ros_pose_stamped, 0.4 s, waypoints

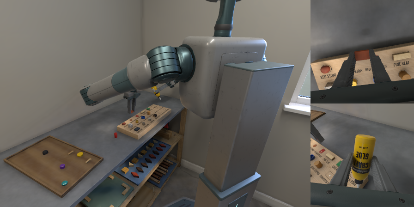R 753 -84 160, 21 84 -50, 89 -38 -27, 42. L 611 195 88, 11 6 -99, 49 -87 0, 33. Base. Camera -415 515 614, 82 -41 -40, -44 -90 2
right_pose: {position: {x: 0.7533, y: -0.0835, z: 0.1602}, orientation: {x: -0.756, y: -0.420, z: -0.341, w: 0.368}}
right_gripper: {position: 0.0421}
left_pose: {position: {x: 0.6107, y: 0.1947, z: 0.0883}, orientation: {x: -0.966, y: -0.250, z: -0.059, w: 0.016}}
left_gripper: {position: 0.0330}
base: {forward: 0.0000, left: 0.0000, turn_left: 0.000}

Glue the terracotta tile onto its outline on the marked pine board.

right_pose: {position: {x: 0.7532, y: -0.0841, z: 0.1606}, orientation: {x: -0.756, y: -0.420, z: -0.341, w: 0.368}}
right_gripper: {position: 0.0382}
left_pose: {position: {x: 0.6303, y: 0.0328, z: 0.0863}, orientation: {x: -0.961, y: -0.269, z: -0.061, w: 0.014}}
left_gripper: {position: 0.0281}
